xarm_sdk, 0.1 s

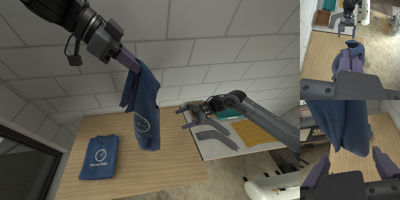R 523 -230 523, -4 88 -47, 100 4 0, 92. L 517 -12 877, -3 -70 -72, -100 5 -1, 6. Base. Head -8 48. Camera 238 -11 1038, 66 -9 -74, -14 -99 0
right.set_servo_cartesian([522.6, -229.7, 523.1, -180.0, -62.0, 92.3])
right.set_gripper_position(829)
left.set_servo_cartesian([517.1, -12.2, 877.1, -179.6, -44.2, -93.1])
left.set_gripper_position(58)
base.move(0.0, 0.0, 0.0)
head.move(-8.1, 48.1)

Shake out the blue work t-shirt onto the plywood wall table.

right.set_servo_cartesian([527.8, -222.0, 527.1, -180.3, -62.5, 96.4])
left.set_servo_cartesian([512.5, -11.8, 877.2, -179.5, -42.6, -97.4])
left.set_gripper_position(63)
head.move(-8.1, 48.2)
